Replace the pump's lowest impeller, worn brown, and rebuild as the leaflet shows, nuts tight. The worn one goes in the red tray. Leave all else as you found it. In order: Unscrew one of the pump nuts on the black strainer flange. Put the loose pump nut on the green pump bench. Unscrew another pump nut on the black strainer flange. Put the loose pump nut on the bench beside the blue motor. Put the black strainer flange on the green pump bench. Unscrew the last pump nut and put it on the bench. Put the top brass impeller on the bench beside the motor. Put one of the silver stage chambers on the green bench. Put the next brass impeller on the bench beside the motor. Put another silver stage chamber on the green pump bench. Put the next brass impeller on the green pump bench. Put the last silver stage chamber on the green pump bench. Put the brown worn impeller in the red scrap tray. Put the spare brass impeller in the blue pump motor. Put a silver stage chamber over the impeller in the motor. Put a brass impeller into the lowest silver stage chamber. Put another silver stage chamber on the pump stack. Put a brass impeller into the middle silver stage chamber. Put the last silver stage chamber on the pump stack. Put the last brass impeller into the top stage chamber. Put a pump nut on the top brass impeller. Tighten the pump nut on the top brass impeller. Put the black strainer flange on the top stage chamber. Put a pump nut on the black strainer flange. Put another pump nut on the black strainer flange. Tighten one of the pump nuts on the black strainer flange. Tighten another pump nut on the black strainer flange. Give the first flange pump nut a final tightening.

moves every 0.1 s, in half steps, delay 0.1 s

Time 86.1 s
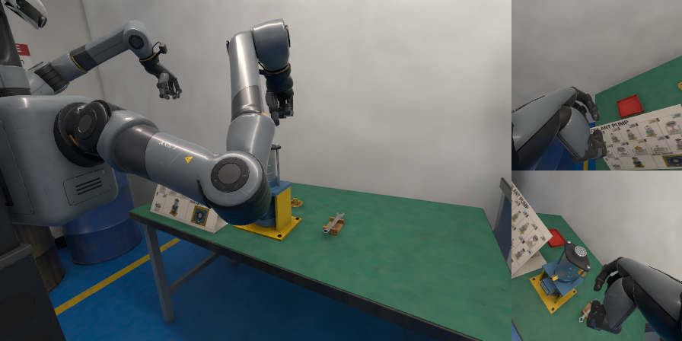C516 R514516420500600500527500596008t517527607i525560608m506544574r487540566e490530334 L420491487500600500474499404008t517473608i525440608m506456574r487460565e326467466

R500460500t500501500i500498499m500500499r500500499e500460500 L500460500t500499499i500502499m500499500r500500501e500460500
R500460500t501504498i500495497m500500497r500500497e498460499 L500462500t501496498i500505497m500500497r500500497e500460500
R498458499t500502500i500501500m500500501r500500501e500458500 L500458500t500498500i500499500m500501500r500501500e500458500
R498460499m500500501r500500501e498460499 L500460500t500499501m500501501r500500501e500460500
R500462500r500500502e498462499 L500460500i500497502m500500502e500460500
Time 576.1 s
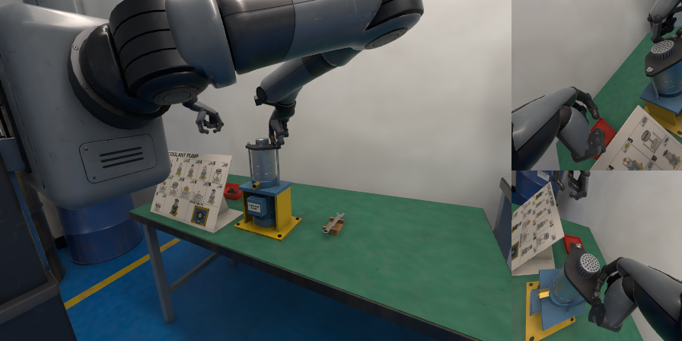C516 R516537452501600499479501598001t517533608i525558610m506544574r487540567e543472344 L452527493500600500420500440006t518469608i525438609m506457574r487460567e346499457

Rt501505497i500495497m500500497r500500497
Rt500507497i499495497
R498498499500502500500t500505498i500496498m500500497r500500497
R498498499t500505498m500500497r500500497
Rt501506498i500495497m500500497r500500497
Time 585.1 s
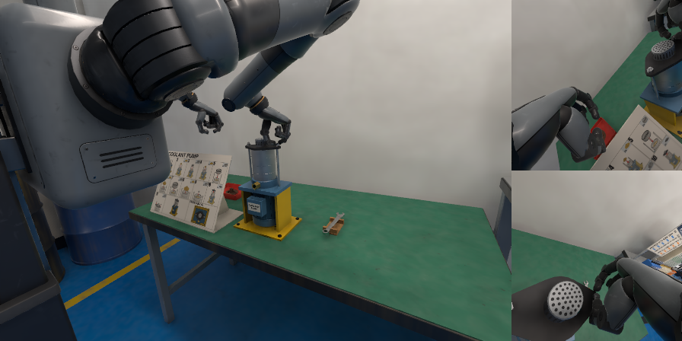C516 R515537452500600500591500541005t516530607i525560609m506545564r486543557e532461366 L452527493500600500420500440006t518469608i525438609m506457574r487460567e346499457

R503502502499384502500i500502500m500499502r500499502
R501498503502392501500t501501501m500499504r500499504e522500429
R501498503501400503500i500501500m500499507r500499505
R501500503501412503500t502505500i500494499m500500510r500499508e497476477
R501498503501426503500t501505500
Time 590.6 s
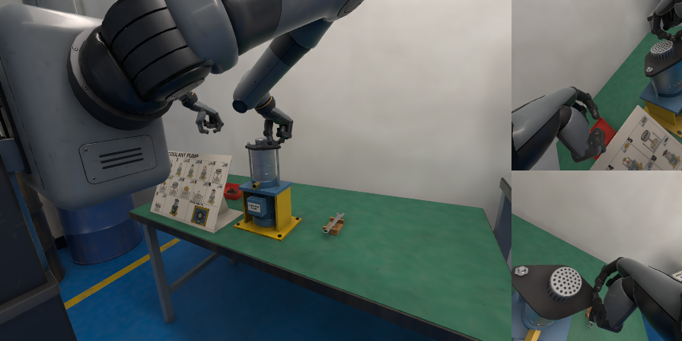C516 R516537451499600500584501554001t516533607i525557608m506545563r486542557e534457358 L452527493500600500420500440006t518469608i525438609m506457574r487460567e346499457

R497500501499616497500e446510589
R496500500498598499500t502504499i500496498
R496500502498556499500t501501500i500499500
R501500503498502499500t500499500i500501500
R504500500500442500500t500498500i500502500
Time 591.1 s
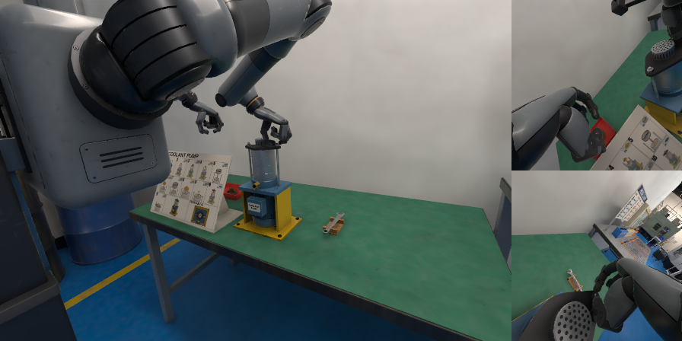C516 R515537452500600500598500480001t516534607i525558609m506545563r486542557e523459377 L452527493500600500420500440006t518469608i525438609m506457574r487460567e346499457

R506502499500400500500t500497500e545482431
R506502499500386500500
R504500500500384500500
R503502502499384502500e543504411
R502502504499388502500
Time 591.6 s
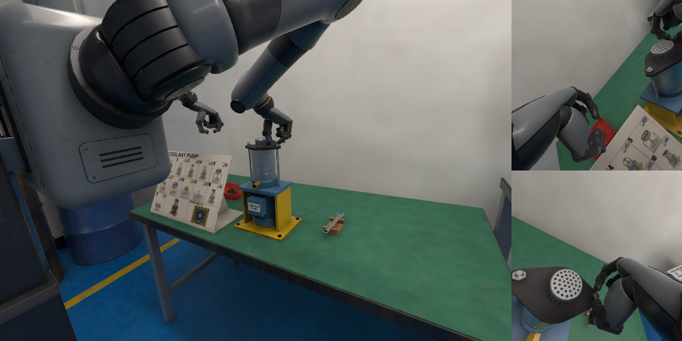C516 R516537452500600500574500567005t516531607i525559609m506545563r486542557e534457360 L452527493500600500420500440006t518469608i525438609m506457574r487460567e346499457

R500498504501396503500t500501500i500501500m500499504r500499503e519500439
R501500503501404503500t501502500i500499500m500499512r500498510e503482464
R501498503502418501500i499495500e488466488
R502496504502432501500t501501500
R501498503500442500500t501502499i500499499
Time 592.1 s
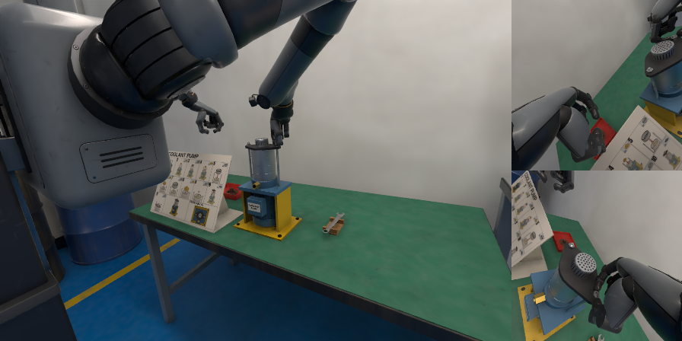C516 R516537452500600499495501600003t517532607i525558609m506543574r487540566e537453348 L452527493500600500420500440006t518469608i525438609m506457574r487460567e346499457

R499498502500444500500t501505498i500498497m500500499r500500499e513532501
R497498501501460503500t501508497i500496496m500500497r500500497
Ri500495497e514532497
R498500499500500500500m500500497r500500497
R498500499499504497500i500494497m500500497r500500497
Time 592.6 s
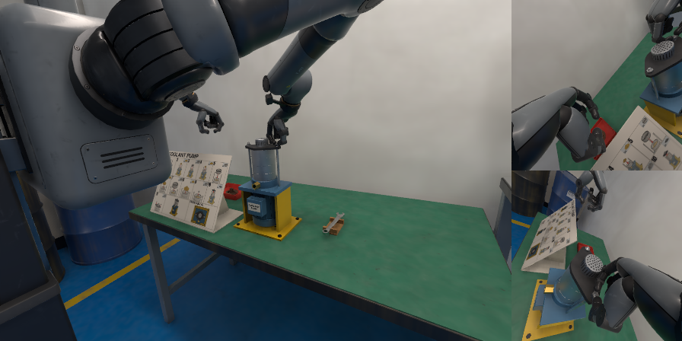C516 R516537453499600500463499593001t517533607i525558608m506544572r487540564e539458348 L453527493500600500420500440006t518469608i525438609m506457574r487460567e346499457

R500502500499522497500m500500497r500500497
R501502498500544500500t501505499i500496498m500500497r500500497e493480496
R501502498500558500500t501506498i499495498m500500497r500500497
R501502498500564500500i499494497m500500497e503506495
R501502498503576499500t502507497m500500497r500501498
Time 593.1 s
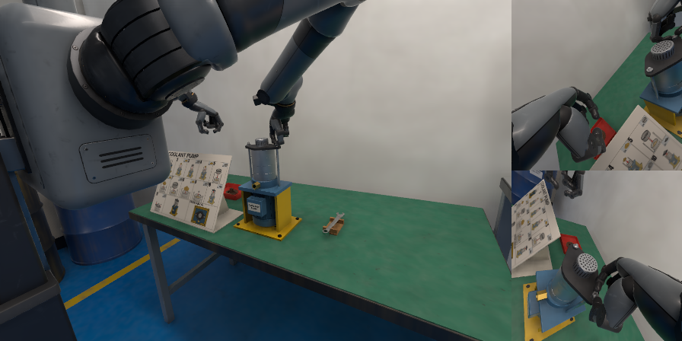C516 R516537452500600499497501600001t517534607i525557608m506544567r487540559e538455347 L452527493500600500420500440006t518469608i525438609m506457574r487460567e346499457

R501502498503588499500t502508497i500493496m500500497r500501498
R499502497500600500500m500501498e488502547
R499502497500610500500m500501498r500501499
R498500499501614498500e465496584
R498500499501614498500
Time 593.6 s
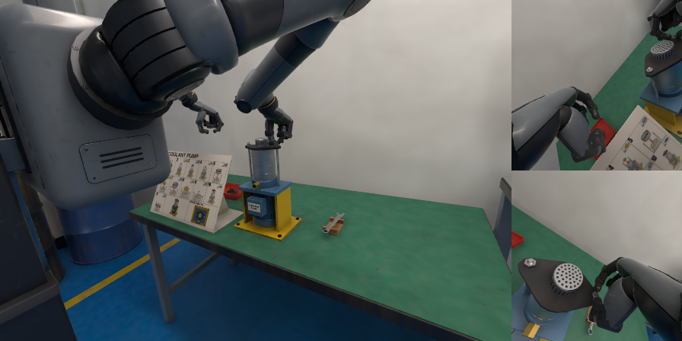C516 R516537451499600500576501565001t517534607i525557608m506545564r487542557e536458355 L452527493500600500420500440006t518469608i525438609m506457574r487460567e346499457

R497500501501614498500e449506591
R497500501499614497500r500501500
R497500501499586497500t501504499i500497499
R497500501498540499500t501500500i500501500r500499500
R502500501500482500500t500499500i500501500r500499500e502490492
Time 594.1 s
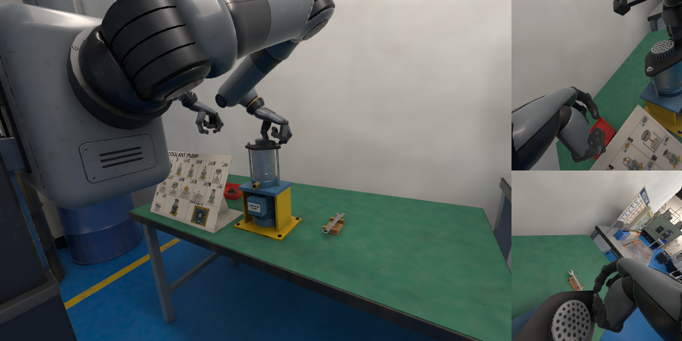C516 R515537451500600500598500480001t516534607i525557609m506545563r486543557e524460376 L452527493500600500420500440006t518469608i525438609m506457574r487460567e346499457

R504502500500426500500t500497500i500502500
R506502501498394499500t500497500
R504502500497386501500e551492414
R504502500499384502500
R503500502501382503500e539500409
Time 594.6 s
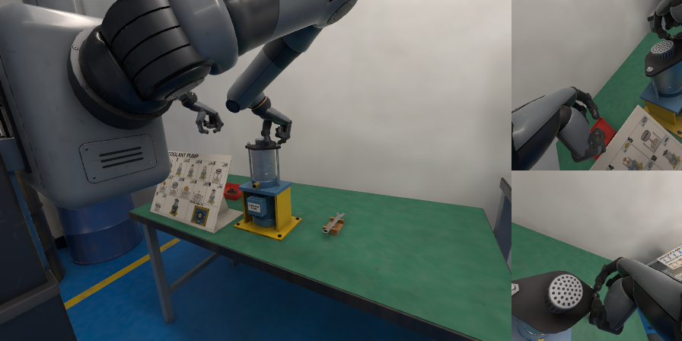C516 R515537452500600499584500555005t516530607i525559609m506545563r487542557e532457364 L452527493500600500420500440006t518469608i525438609m506457574r487460567e346499457

R502500504501388503500
R501500503502400501500
R501500503500410500500t501505500i500497500m500499512r500498510e500480474
R501498503499422502500t501506500i499495500e485462498
R500498504501436503500i500501500
